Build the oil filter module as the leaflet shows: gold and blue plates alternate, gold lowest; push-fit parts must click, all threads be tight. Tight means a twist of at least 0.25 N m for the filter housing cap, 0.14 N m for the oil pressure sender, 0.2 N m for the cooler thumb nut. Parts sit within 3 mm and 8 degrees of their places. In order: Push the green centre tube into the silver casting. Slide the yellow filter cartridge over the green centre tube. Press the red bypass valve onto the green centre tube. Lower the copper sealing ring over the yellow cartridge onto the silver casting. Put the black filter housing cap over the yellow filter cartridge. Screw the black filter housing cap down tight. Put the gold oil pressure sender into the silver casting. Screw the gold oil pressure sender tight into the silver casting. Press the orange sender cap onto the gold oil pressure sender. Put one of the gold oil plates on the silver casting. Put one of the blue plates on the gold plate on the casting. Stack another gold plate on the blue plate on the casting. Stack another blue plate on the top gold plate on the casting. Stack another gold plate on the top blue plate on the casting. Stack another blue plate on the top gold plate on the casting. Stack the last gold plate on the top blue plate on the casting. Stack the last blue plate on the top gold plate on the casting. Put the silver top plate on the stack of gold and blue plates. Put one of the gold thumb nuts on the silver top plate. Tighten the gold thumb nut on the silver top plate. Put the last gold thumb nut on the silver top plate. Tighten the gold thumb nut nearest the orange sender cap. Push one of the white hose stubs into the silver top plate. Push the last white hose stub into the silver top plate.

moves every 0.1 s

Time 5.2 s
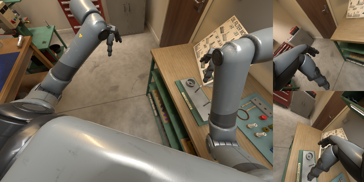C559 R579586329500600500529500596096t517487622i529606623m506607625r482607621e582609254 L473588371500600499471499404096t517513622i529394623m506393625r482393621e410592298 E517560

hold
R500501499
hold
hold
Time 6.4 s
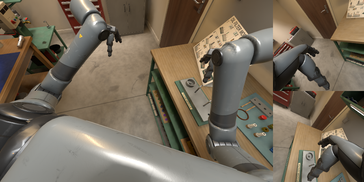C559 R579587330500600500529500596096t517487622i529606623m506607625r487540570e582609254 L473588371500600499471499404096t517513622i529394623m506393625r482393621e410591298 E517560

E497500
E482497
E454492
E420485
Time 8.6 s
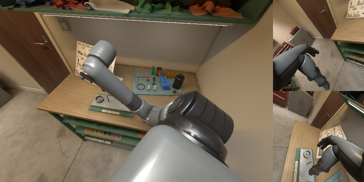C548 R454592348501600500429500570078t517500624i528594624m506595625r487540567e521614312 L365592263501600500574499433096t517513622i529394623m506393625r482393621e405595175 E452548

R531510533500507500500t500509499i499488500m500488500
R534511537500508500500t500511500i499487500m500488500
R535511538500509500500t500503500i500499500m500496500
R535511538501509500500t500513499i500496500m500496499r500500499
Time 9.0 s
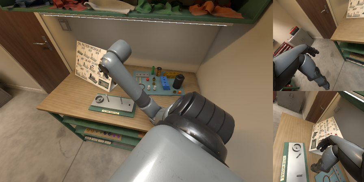C548 R468597363500600499438501578058t517509624i527583625m506584625r487540567e530615311 L365592263501600500574499433096t517513622i529394623m506393625r482393621e404595175 E452548

R534511538501508500500t500501500m500498500r500501500
R535511538500508500500t500504500i500495500m500495500r500500501
R535511538500508500500t500510499i500494499m500494499r500500499
R535511538501508500500t502526495i499488498m500488497r500500497
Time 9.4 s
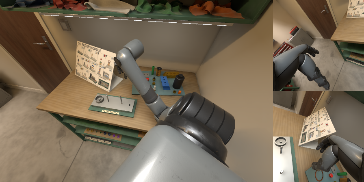C548 R483602380500600499448500585040t517520623i526576624m506577624r487540566e537615311 L365592263501600500574499433096t517513622i529394623m506393625r482393621e404595175 E452548

R535511538501509499500t500502500i500499500m500499500r500499500
R535511537500509499500t499490501i500504501m500503501r500500501
R534511537500508500500r500500502
R534511538501508500500m500502501
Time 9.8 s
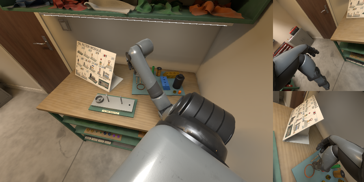C548 R498607397500600499459501591045t516516623i526577625m506578624r487540567e542613314 L365592263501600500574499433096t517513622i529394623m506393625r482393621e404595175 E452548

R535511538501509500500i500501500
R535511538501509500500
R534511538501508500500
R534511538501508500500
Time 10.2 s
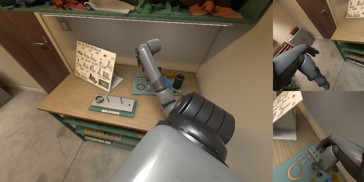C548 R514611413500600499471501596047t516515623i526578625m506578625r487540567e545610318 L365592263501600500574499433096t517513622i529394623m506393625r482393621e404595175 E452548

R534511538501508500500
R534511538501509500500
R534511538501509500500
R534512537501508499500
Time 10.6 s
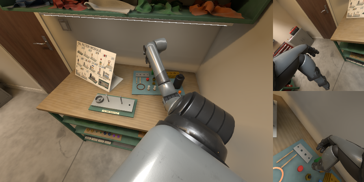C548 R529617430500600499483501599047t516515623i526578625m506578625r487540567e547604325 L365592263501600500574499433096t517513622i529394623m506393625r482393621e404595175 E452548

R530513534501507499500
R526513529501507500500
R519513521501506500500
R511511513501504499500
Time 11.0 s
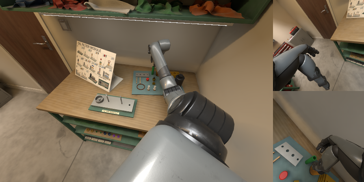C548 R539622441500600499492501600047t516515623i526578625m506578625r487540567e547598331 L365592263501600500574499433096t517513622i529394623m506393625r482393621e404595175 E452548

R505508506
R501503502
hold
R499500500
hold
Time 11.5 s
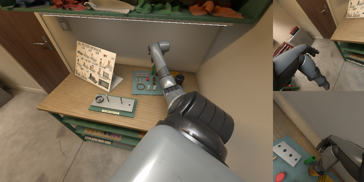C548 R540624442500600500493500600047t516515623i526578625m506578625r487540567e547597332 L365592263501600500574499433096t517513622i529394623m506393625r482393621e404595175 E452548

hold
R499505500t500503500i500497500m500497500
R499510499t500505500i500495500m500495500
R499514499t500505500m500495500
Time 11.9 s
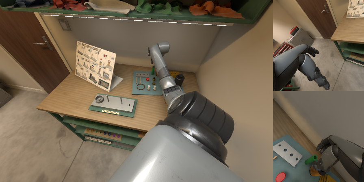C548 R540627442500600500493500600040t516518623i526575625m506574625r487540567e547598331 L365592263501600500574499433096t517513622i529394623m506393625r482393621e404595175 E452548

R498515500t500504500i500495500m500495500
R499515500t500504500i500495500m500495500
R500514499i500495500m500495500
R500511500t500503500i500495500m500495500
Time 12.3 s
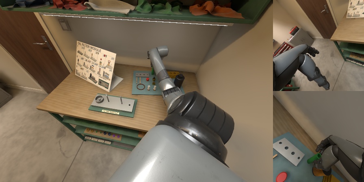C548 R539633441500600500493500600030t516522623i525569625m506568625r487540567e547599330 L365592263501600500574499433096t517513622i529394623m506393625r482393621e404595175 E452548

R500507500500501501500t500504500i500495500m500495500
R500503500i500495500m500495500
R500501500500500500500t500504500i500495500m500495500
Rt500504500i500495500m500495500
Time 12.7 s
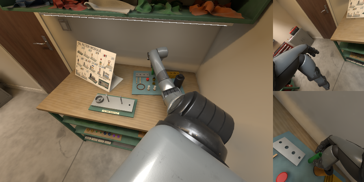C548 R539634442500600500493500600019t516527623i525562625m506562625r487540567e546600330 L365592263501600500574499433096t517513622i529394623m506393625r482393621e404595175 E452548

Rt500504500i500495500m500495500
Rt500504500i500495500m500495500
Rt500499500i499494500m500499500
Rt502515496i499493498m500493497r500500499
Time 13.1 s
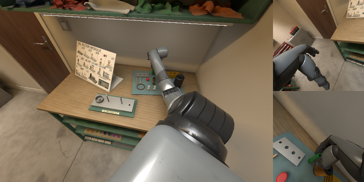C548 R539634442500600500493500600015t516527624i524558625m506559625r487540567e546599330 L365592263501600500574499433096t517513622i529394623m506393625r482393621e404595175 E452548

Rt504531488i499487494m500486492r500500497
R501500499t504534486i499486493m500485492
Rt503528489i499487494m500487493r500500497
Rm500486493r500500497
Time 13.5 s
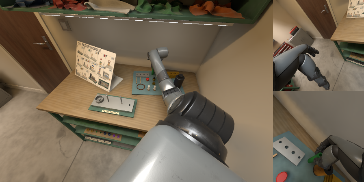C548 R540634441500600500493500600011t517531623i524557624m506559625r487540563e546600330 L365592263501600500574499433096t517513622i529394623m506393625r482393621e404595175 E452548

Ri499488495r500500497
Rr500500497
hold
R500496500r500501497
